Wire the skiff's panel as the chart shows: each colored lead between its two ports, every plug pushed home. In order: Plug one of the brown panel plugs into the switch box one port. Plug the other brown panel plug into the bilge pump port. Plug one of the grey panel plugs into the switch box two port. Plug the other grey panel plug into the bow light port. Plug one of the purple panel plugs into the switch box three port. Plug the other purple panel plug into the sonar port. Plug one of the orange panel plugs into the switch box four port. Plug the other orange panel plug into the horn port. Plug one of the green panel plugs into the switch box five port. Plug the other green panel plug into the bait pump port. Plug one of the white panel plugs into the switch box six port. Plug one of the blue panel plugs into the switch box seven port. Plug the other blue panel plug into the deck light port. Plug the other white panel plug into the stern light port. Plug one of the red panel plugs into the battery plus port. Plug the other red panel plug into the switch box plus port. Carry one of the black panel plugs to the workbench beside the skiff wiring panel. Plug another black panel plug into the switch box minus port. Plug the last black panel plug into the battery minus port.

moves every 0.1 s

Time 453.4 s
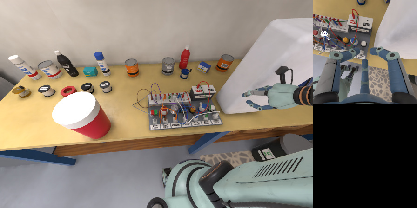C555 R607591324483578561592535482028t500478647i519511646m481511647e549504249 E495555

R524499486493529516500
R525500486493529516500
R525500486494529517500
R525501486494529517500
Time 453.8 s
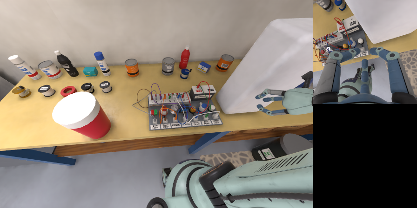C555 R618591318488579560564552443028t500478647i519511646m481511647e552504250 E495555

R525502486495529516500
R524503486495529516500
R522504487496527515500
R519505489497524513500
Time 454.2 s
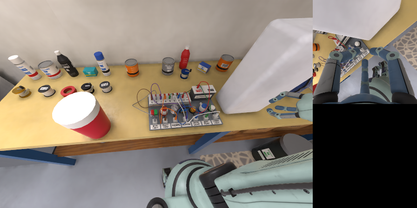C555 R629592312494581559522558422028t500478647i519511646m481511647e557504252 E495555

R513504493498517508500
R508503496498510505500
R503501498499505502500
hold
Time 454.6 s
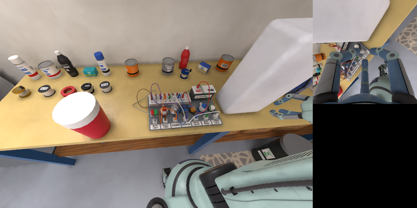C555 R632593310496582558507558419028t500478647i519511646m481511647e559504252 E495555

R500500500
hold
hold
hold
B500498500
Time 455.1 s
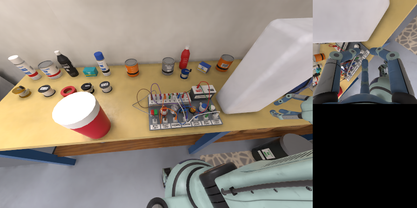C555 R632593310496582558507558419028t500478647i519511646m481511647e559504252 E495555

B499496500
B498495500
B498493500
B498492500
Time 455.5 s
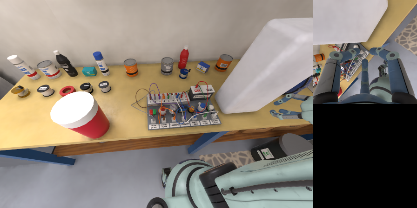C555 R632593310497582558507558419028t500478647i519511646m481511647e558504252 E495555

B498491500
B498489500
B497488500
B496487500
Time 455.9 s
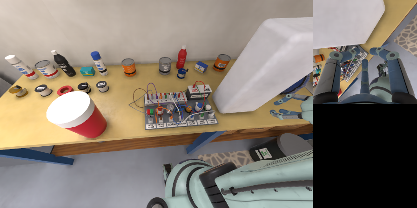C555 R632593310496582558507558419028t500478647i519511646m481511647e558504252 E495555

B496485500
B496483500
B496482500
B495481500
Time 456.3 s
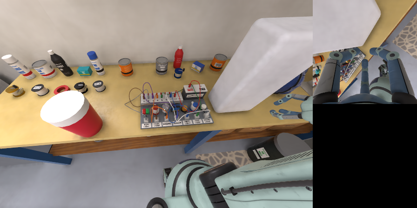C555 R632593310496582558507558419028t500478647i519511646m481511647e557504252 E495555

B495480499
B494479499
B494478500
B494476500
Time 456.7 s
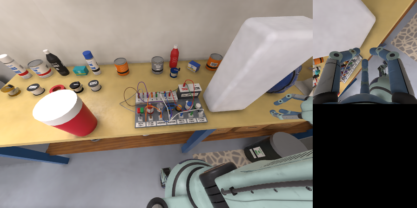C555 R632593310497582558507558419028t500478647i519511646m481511647e557504252 E495555

B494475500
B494473500
B493473500
B493472500
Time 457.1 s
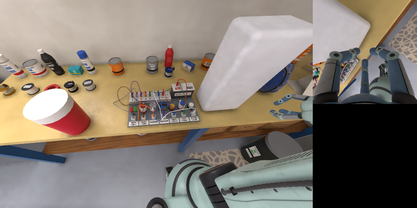C555 R632593310496582558507558419028t500478647i519511646m481511647e557504252 E495555

B492471500
B492469499
B492468499
B492468500
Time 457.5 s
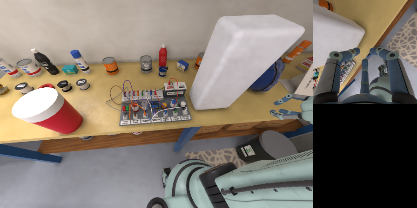C555 R632593310496582558507558419028t500478647i519511646m481511647e557504253 E495555

B492467500
B491466500
B491465500
B491464500
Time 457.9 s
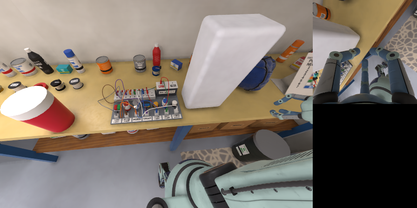C555 R632593310497582558507558419028t500478647i519511646m481511647e557504253 E495555

B491463499
B491463499
B491462500
B490462500
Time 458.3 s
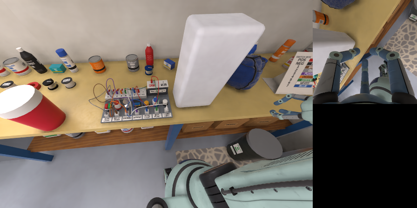C555 R632593310497582558507558419028t500478647i519511646m481511647e557504253 E495555

B490461500
B490461500
B490460500
B490460499
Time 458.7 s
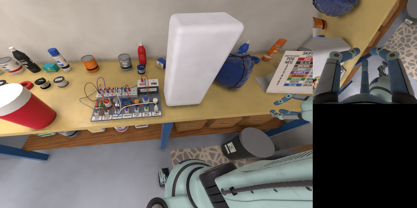C555 R632593310497582558507558419028t500478647i519511646m481511647e556504253 E495555

B490460499
B489459500
B489459500
B490459500
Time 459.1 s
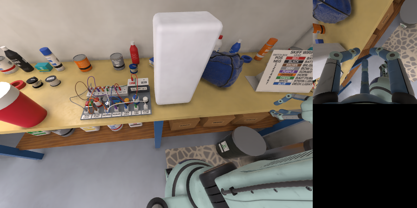C555 R632593310496582558507558419028t500478647i519511646m481511647e556504253 E495555

B490459499
B490459499
B489459500
B489459500
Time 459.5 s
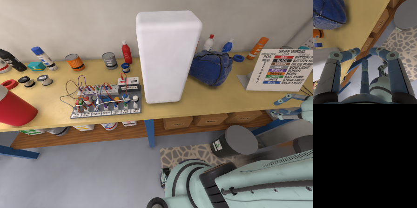C555 R632593310496582558507558419028t500478647i519511646m481511647e556504253 E495555

B489458500
B490459500
B490460500
B490460499
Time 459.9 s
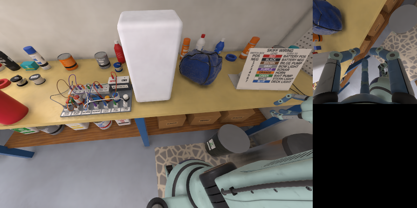C555 R632593310496582558507558419028t500478647i519511646m481511647e556504252 E495555

B490459499
B490460500
B490461500
B490461500
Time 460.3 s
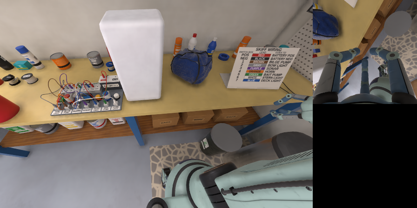C555 R632593310496582558507558419028t500478647i519511646m481511647e556504253 E495555

B490461499
B490462500
B491463500
B491463500
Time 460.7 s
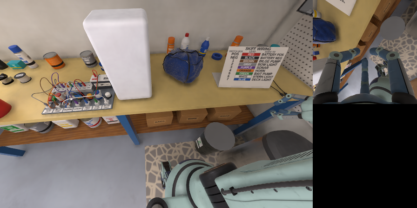C555 R632593310496582558507558419028t500478647i519511646m481511647e557504253 E495555

B491464499
B491465499
B491465500
B491466500
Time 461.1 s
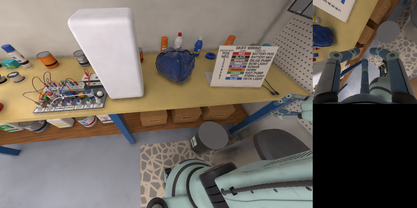C555 R632593310496582558507558419028t500478647i519511646m481511647e557504253 E495555

B492468500
B492468500
B492469500
B493470499
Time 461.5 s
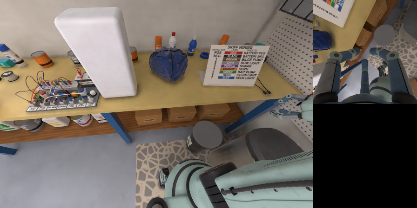C555 R632593310496582558507558419028t500478647i519511646m481511647e557504252 E495555

B493471499
B493472500
B493473500
B494475500
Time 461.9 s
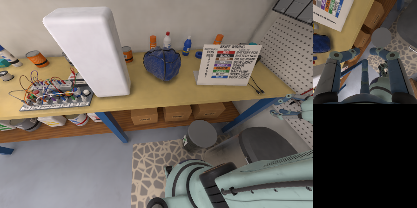C555 R632593310496582558507558419028t500478647i519511646m481511647e557504253 E495555

B494476500
B494477500
B494478500
B495479500
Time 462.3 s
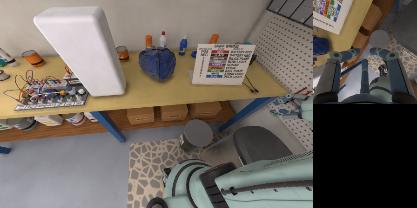C555 R632593310496582558507558419028t500478647i519511646m481511647e557504252 E495555

B495480500
B495481500
B496483500
B496485499
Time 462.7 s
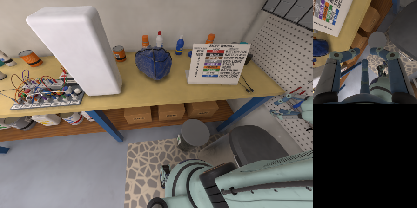C555 R632593310496582558507558419028t500478647i519511646m481511647e557504253 E495555

B496486499
B497487500
B497488500
B497490500
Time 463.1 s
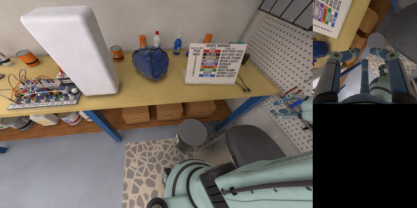C555 R632593310496582558507558419028t500478647i519511646m481511647e558504252 E495555

B498492500
B499493500
B499494500
B499496500
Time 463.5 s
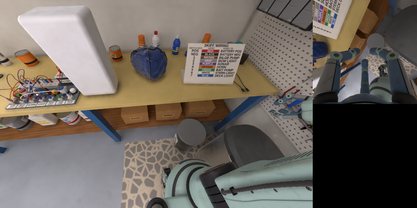C555 R632593310496582558507558419028t500478647i519511646m481511647e558504252 E495555

B499497500
hold
hold
hold
R503502506
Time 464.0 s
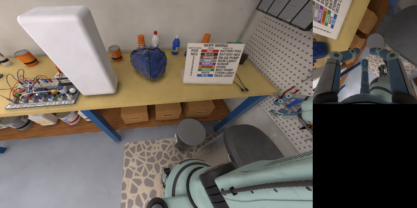C555 R632593310496582558507558419028t500478647i519511646m481511647e559504252 E495555

R508504514
R514509525499501500500
R520515535
R524520544499501500500
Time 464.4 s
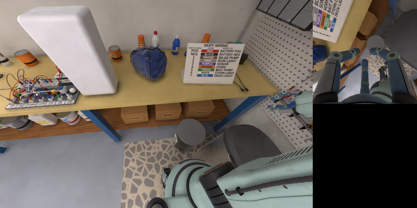C555 R637597321497582557506557418028t500478647i519511646m481511647e567506257 E495555

R527525549499501500500
R529528552499501500500
R529529552499501499500
R529529551499502499500
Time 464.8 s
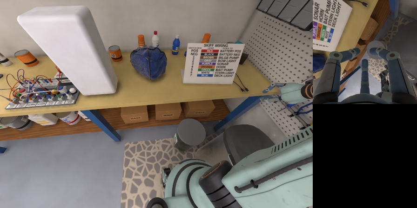C555 R650609343497584554505554416028t500478647i519511646m481511647e585515270 E495555

R528529551499502499500
R528530551499501499500
R528531550499501499500
R528533550
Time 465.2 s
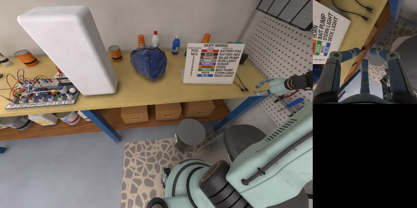C555 R662622364497586552504552415028t500478647i519511646m481511647e600530286 E495555

R527533549500502499500
R524531543499502499500
R520527536
R514521526
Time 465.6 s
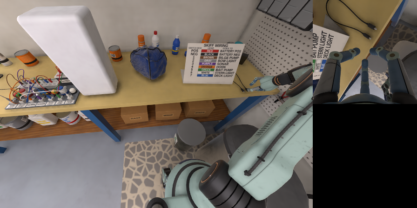C555 R672635383498587550503550413028t500478647i519511646m481511647e610551299 E495555

R509514516
R505506507
R502501502500501500500
R500500500
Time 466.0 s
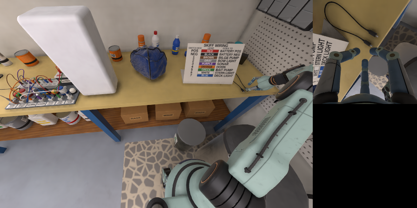C555 R674639387499586550502550414028t500478647i519511646m481511647e613558301 E495555

hold
hold
hold
hold
R501503503500499500500
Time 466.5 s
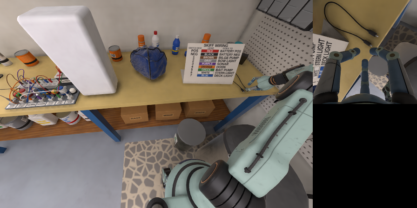C555 R674639387499586550502550414028t500478647i519511646m481511647e612558301 E495555

R502507507500498500500
R502513513500497500500
R503516517501496500500
R503519516501496500500
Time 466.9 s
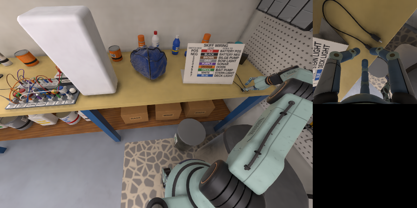C555 R675645393496586550506551414028t500478647i519511646m481511647e615567304 E495555

R503519514500496499500
R501518509
R500517505501499500500
R500513502
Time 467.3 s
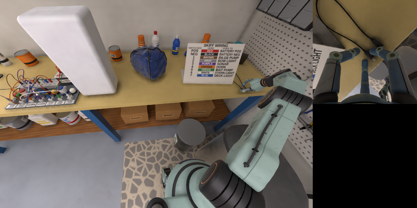C555 R676652397495586550509551414028t500478647i519511646m481511647e617578307 E495555

R501510500
R501506500
R500505500
R500505501i501501501
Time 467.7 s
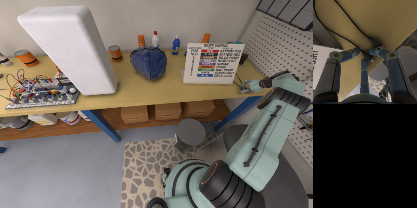C555 R676654397495586551509551415026t500478647i519510646m481509646e617580307 E495555

hold
Rm500503501
Ri501502502
Ri492496501m509497501
Ri488494496m513494496
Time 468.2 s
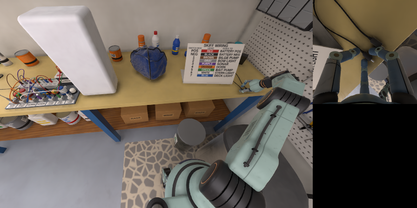C555 R676654397495586551509551415025t500478647i517509646m482508646e617580307 E495555

Ri489495496m512495496
Ri495500499m504500499
Ri496503500m503503500
hold
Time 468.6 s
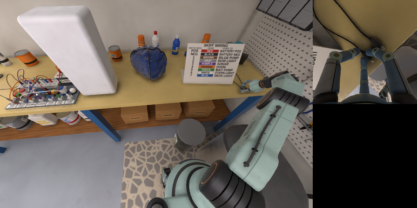C555 R676654397495586551509551415016t500478647i513505645m487504645e617581307 E495555

Ri497503500m503503500
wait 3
Ri483492490m517493490
hold
Ri484493490
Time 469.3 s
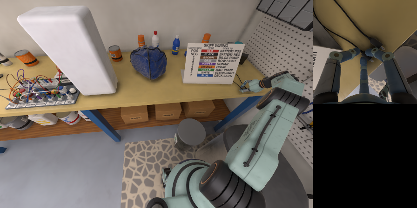C555 R676655397495586551509551414014t500478647i512502645m488502645e617581307 E495555

Ri485498492m515498492
Rm515499493
Ri486500493
hold
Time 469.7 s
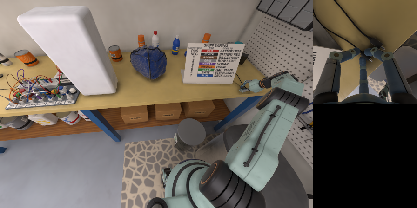C555 R676655397495586551509551414014t500478647i512501644m488501644e617581307 E495555

hold
hold
hold
R500498500
R500496500
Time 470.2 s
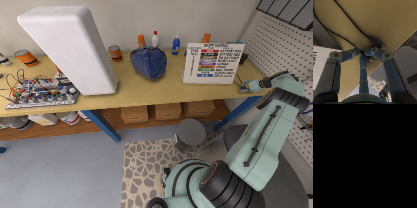C555 R676654397495586551509551414014t500478647i512501644m488501644e617581307 E495555

R500494500
R501489500500500499500
R502482500501500499500
R503474500502499498500
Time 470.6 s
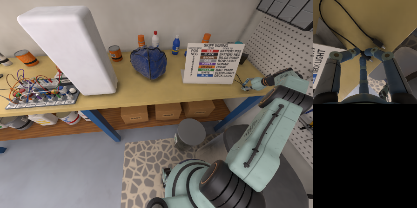C555 R676648397496586552510552415014t500478647i512501644m488501644e616577307 E495555

R504468501502499497500
R506459501502498495500
R506452501503497494500
R507446501504497492500
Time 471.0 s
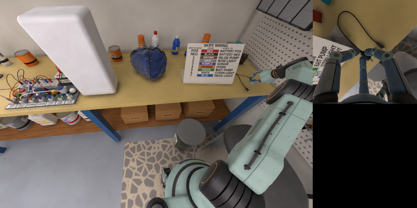C555 R679629397501583555517554418014t500478647i512501644m488501644e615568305 E495555

R507442501505496490500
R507437500505494489500
R506435500505494488500
R504433499505493487500
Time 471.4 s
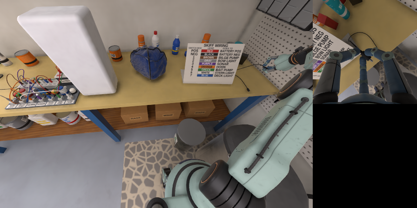C555 R682601398511578562534556424014t500478647i512501644m488501644e611556301 E495555

R502434498505492486500
R502435497504492485500
R501435496504492484500
R499434495504492483500
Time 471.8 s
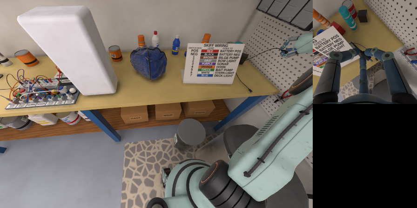C555 R683572396520570568555550433014t500478647i512501644m488501644e607545297 E495555

R498434493504492483500
R497435490503493483500
R496437488503493483500
R493436487503493483500
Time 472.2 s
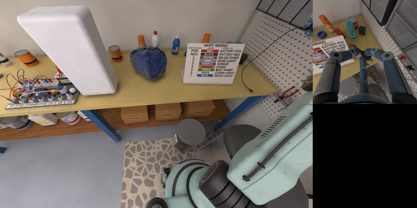C555 R681544392529561574573536442014t500478647i512501644m488501644e602536291 E495555

R492437485502494483500
R491438482502495483500
R490438480502495482500
R489441478501496483500
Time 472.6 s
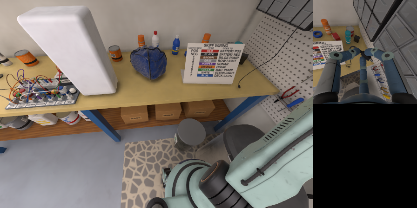C555 R677516384538550578584516449014t500478647i512501644m488501644e596527285 E495555

R488444476500496484500
R487447475500497485500
R486449473500498485500
R486454471500499486500
